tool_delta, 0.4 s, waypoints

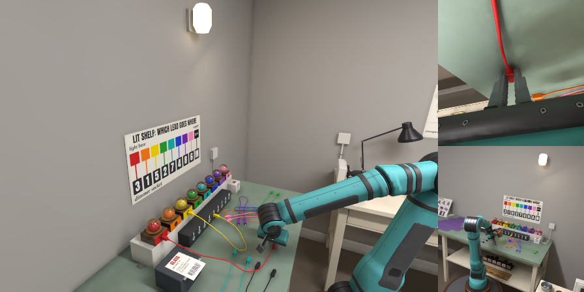R 236 666 782, 23 88 42, -88 0 47, 12. Camera 681, 0 29 96, 100 -1 0

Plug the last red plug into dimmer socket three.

R479504461497500494488
